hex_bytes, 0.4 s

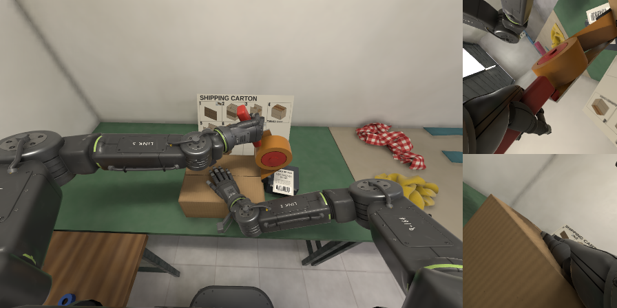R -40 582 324, -23 88 42, -40 -48 78, 25, tips 47 87 62, 22 121 81, 3 129 85, -15 122 81, -34 103 71. L 67 315 404, 29 7 95, -96 4 29, 0, tips 11 -25 107, 16 -31 88, 4 -26 70, -9 -29 69, -16 -24 66. Base. Camera 1448, 0 75 66, 100 0 0

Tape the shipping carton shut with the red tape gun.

800800800800800800AF57F080480380C7FA8078008008008087EA82F80080080081D9817918127C673CFFF800800800800800800800800800800800800800800800800800800
